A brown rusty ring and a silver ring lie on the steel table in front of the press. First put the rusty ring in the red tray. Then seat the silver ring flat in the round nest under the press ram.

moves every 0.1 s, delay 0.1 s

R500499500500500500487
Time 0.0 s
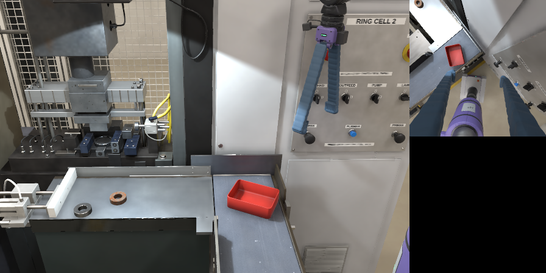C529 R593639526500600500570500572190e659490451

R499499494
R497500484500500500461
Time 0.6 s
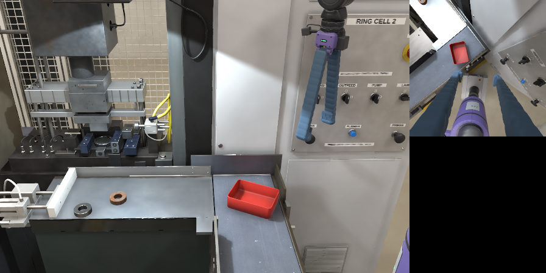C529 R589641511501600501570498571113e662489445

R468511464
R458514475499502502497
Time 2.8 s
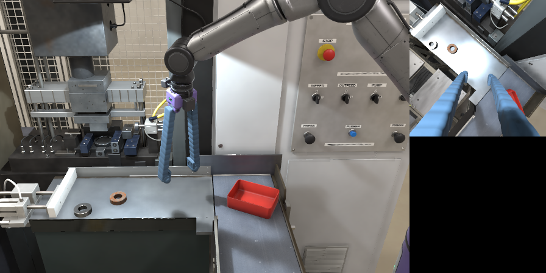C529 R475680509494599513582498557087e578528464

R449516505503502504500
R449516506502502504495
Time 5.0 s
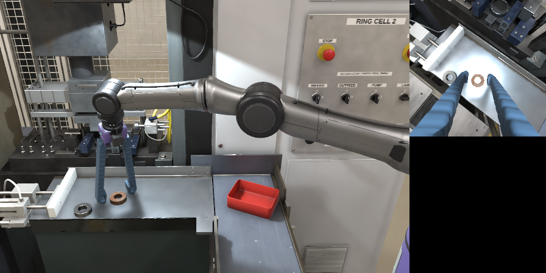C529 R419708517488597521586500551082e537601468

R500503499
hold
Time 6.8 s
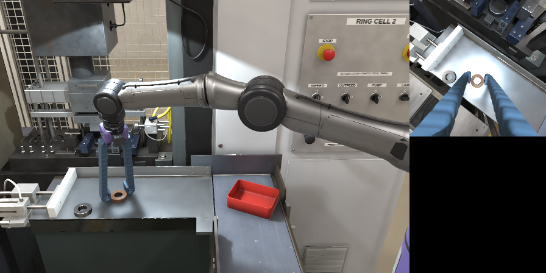C529 R420705517488597521587500550057e538596467

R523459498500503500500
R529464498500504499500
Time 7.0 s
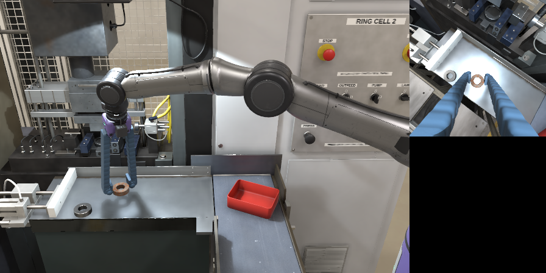C529 R424696516488597522587500549057e541586467

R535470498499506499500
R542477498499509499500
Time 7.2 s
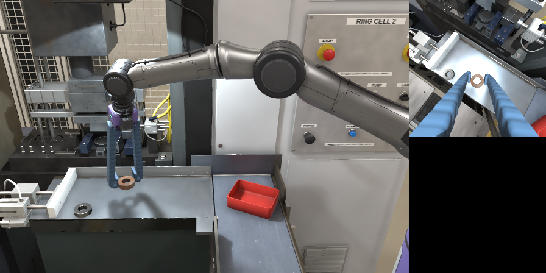C529 R432688516488597522590501544047e549567465

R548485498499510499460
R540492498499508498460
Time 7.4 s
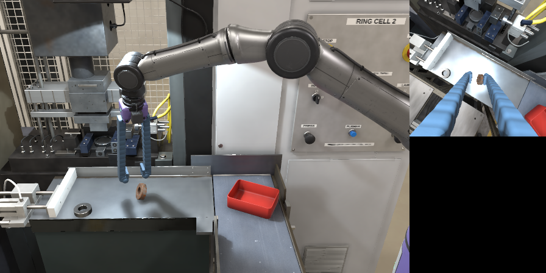C529 R440686516489597523592501539048e552560465

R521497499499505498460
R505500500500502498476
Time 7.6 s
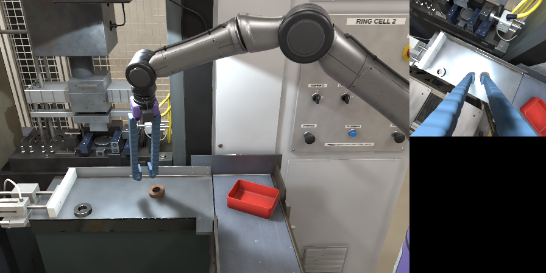C529 R447684515490597523594502534010e558551464

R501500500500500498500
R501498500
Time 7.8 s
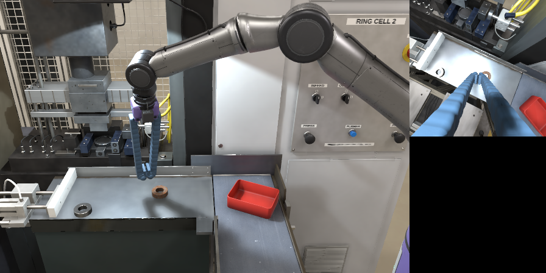C529 R448685515491597523594500534000e558551464

hold
hold
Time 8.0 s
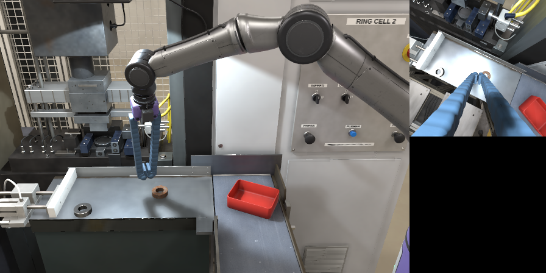C529 R448685516491597523594500534000e558551464

R505503503500504500517
R510507508500508500540
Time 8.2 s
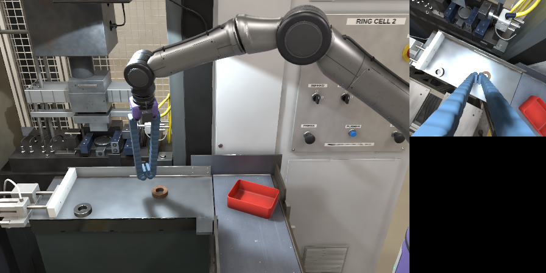C529 R448685516492597523594500533000e557552464

R513513512500511500539
R514516515500513500540
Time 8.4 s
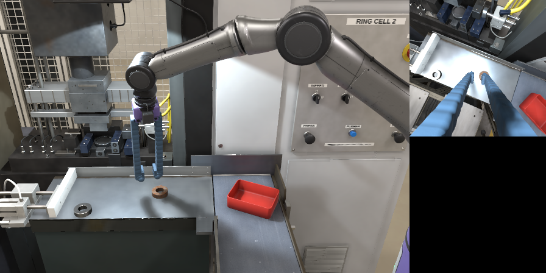C529 R450688518493597523596500526044e557552465

R515516515500514500500
R515515513500514500521
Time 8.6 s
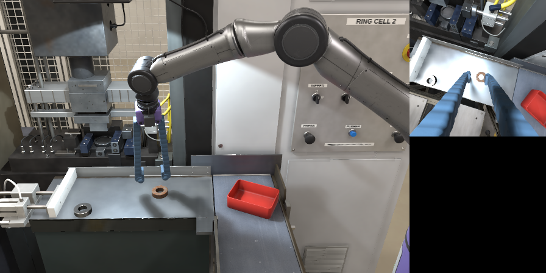C529 R453692522496597524599500516071e557554467

R512512510500511500500
R508507507500507500500
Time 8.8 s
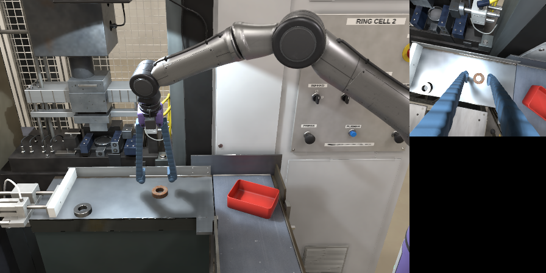C529 R457696525499597524600500505082e556556469

R504502503
R502499500501501499500
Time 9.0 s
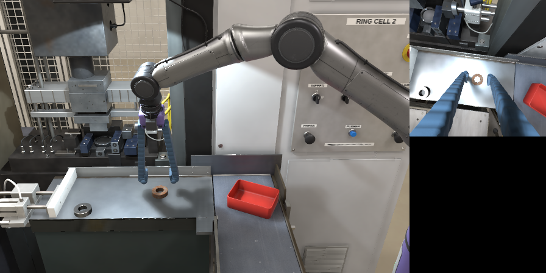C529 R457697526499597524600500502082e556556470

R501498499
hold
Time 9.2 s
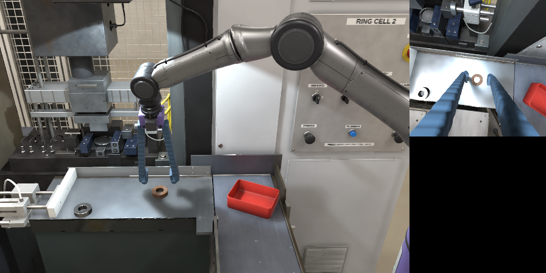C529 R458697526500597524600500502082e556557470

hold
hold
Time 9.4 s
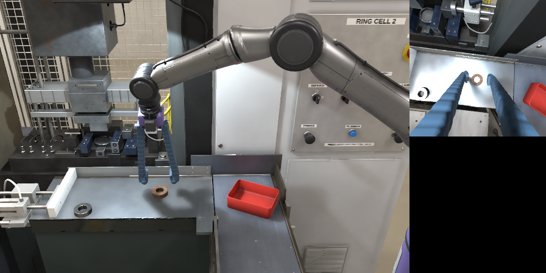C529 R458697526500597524600499502082e555557470

R501497499
hold
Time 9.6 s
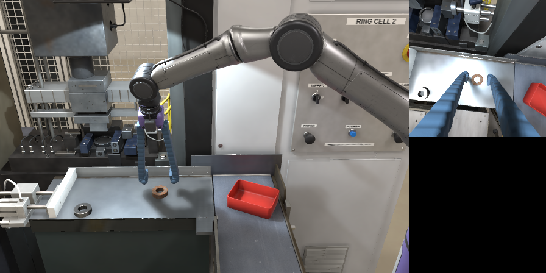C529 R458697526500597524600499502082e555557470

R501496499
hold
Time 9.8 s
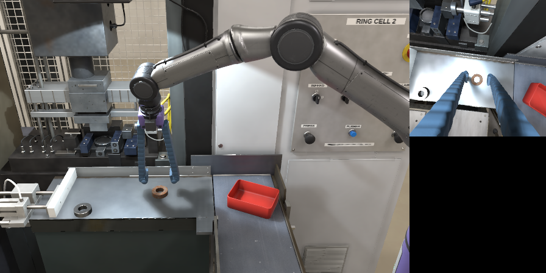C529 R458697526500597524600499502082e555557470

R501498500
hold
R501502500
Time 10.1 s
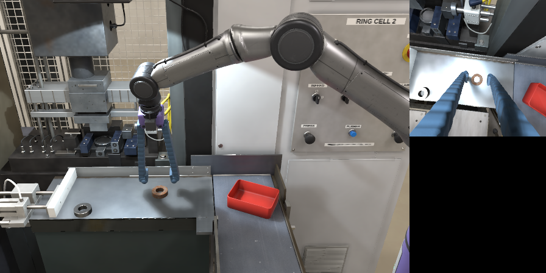C529 R458696526500597524600499502082e555557470

R500511499
R500518499
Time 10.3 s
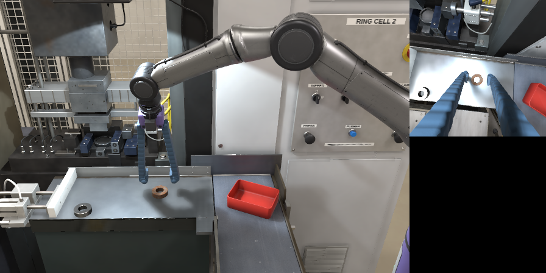C529 R458698526500597524600499502082e555558470

R500521500
R501519500500500501500
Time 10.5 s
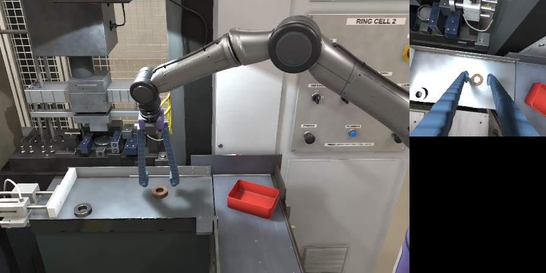C529 R458701526500597524600499502082e554559470

R501515499
R501510499
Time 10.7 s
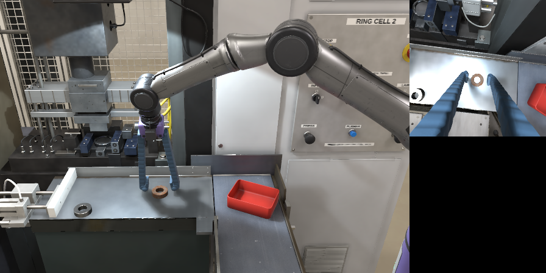C529 R458707526500597524600499502082e553561470

hold
R501500500
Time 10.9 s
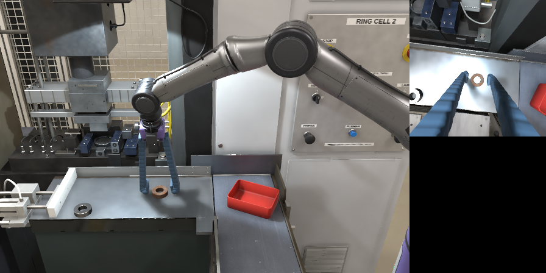C529 R458709526500597524600500502082e553562470

hold
R500498499500500500460
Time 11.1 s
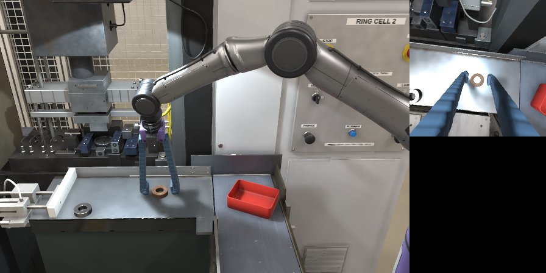C529 R458709526500597524600500502082e553562471

R500499499500500500460
R501499499500500500460
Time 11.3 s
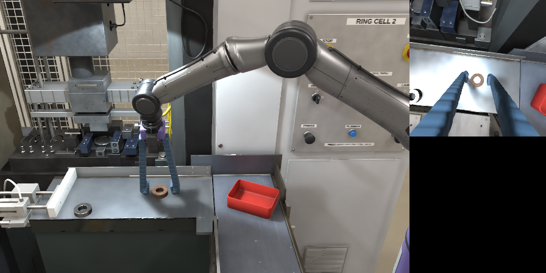C529 R457709526500597524600500502073e553562471

R502499499500500500460
R501499500500500500490
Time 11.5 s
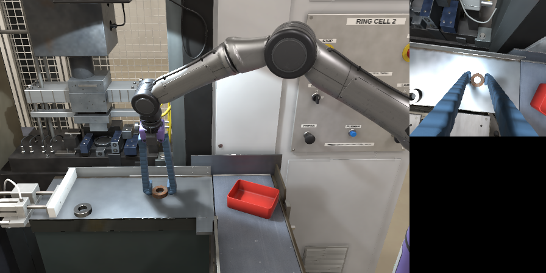C529 R457709526500597524600500502057e553562471

R501499500500500500490
R501499500500500500490
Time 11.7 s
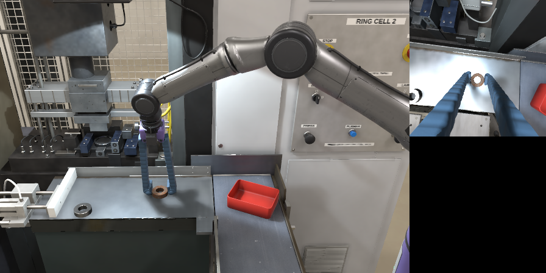C529 R458709526500597524600500502057e553562471

hold
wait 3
R503489499
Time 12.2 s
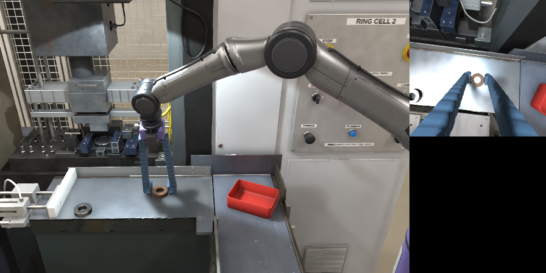C529 R458709526500597524600500502057e553562471

R506478499
R512463497
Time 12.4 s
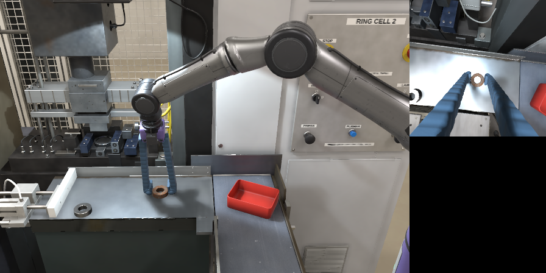C529 R458708526500597524600499502057e553561470

R519455496500501500500
R530455494500503500500
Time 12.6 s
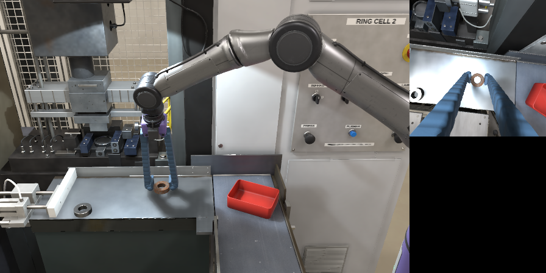C529 R460702525500597524600500502057e556556470

R539461493499504499500
R547471491499504499500
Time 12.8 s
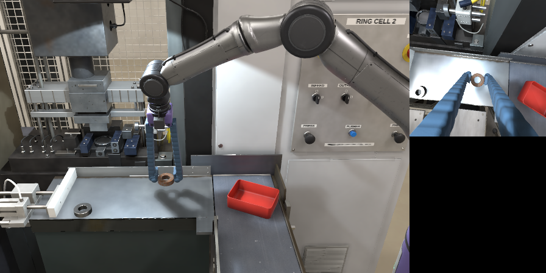C529 R468690524499597525600501499057e566541467

R551482490499506498500
R554490490499506498500
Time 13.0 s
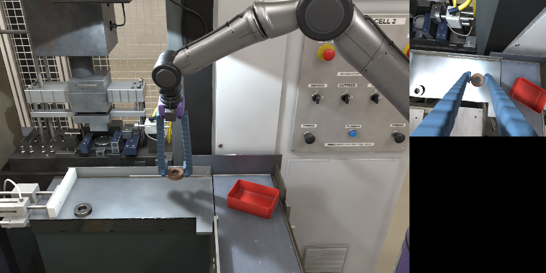C529 R476686523499597525600502497057e570536467

R555495490499506498500
R556497490499506498500
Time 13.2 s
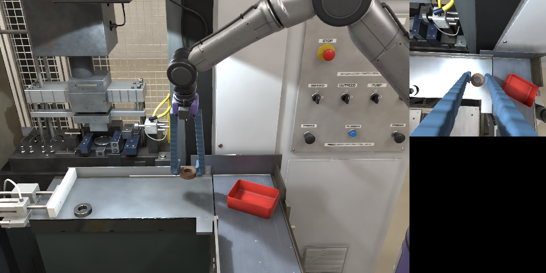C529 R487684521500597524600502493057e578528465

R556497490500506498500
R556497490500506498500
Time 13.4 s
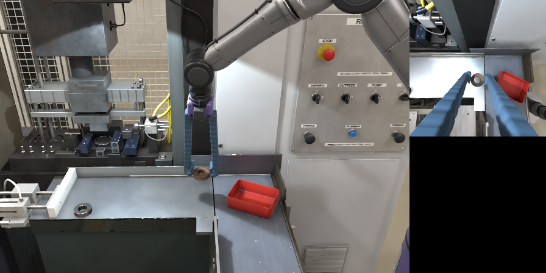C529 R499684518501597524599502489057e585522463

R555497491499506498500
R555499491499506498500
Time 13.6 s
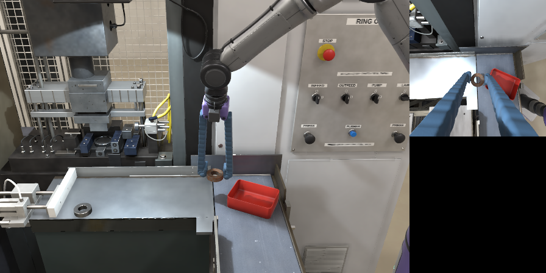C529 R512684516502597525599502485057e592516462

R554502491499506498500
R549506491499505498500
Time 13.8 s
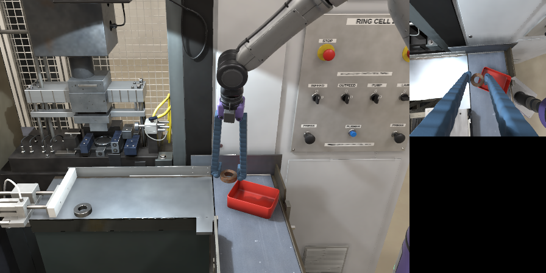C529 R523684515503597524598502481057e599511461

R541508492
R529508495499502498500
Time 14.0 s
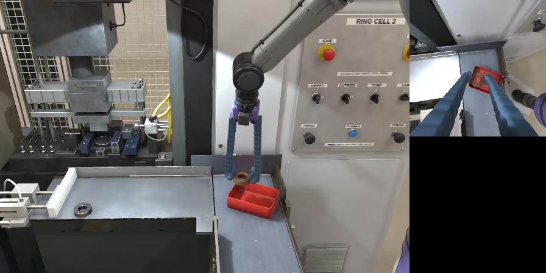C529 R535686512504597524597502477057e604508460

R519506496
R510502498500501498500
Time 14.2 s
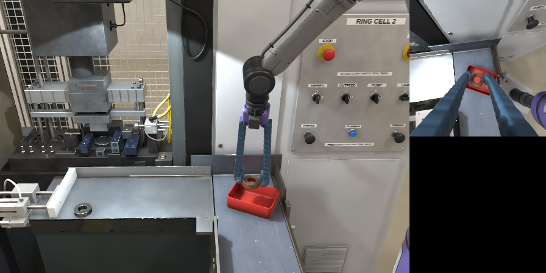C529 R542689511505597523597501476057e607507460

hold
hold
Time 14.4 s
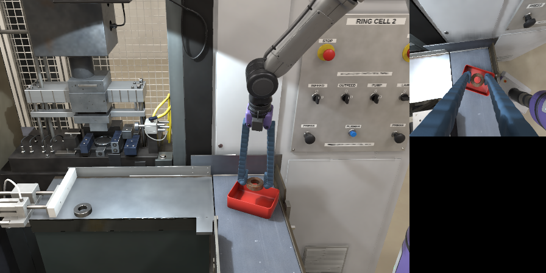C529 R544689511506597523597500475057e607507460

hold
hold
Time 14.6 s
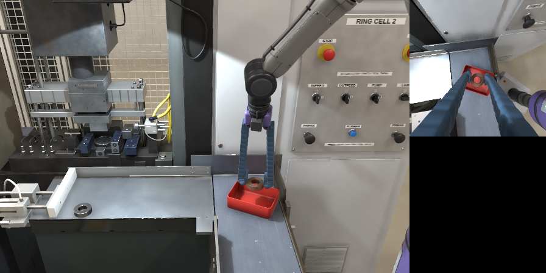C529 R544689511507597523597499475057e606507460

R500506498
R499516498500501501500
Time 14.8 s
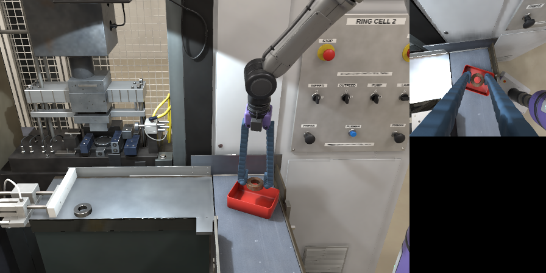C529 R544689511507597523597499475057e606507460

R498525498
R499529499
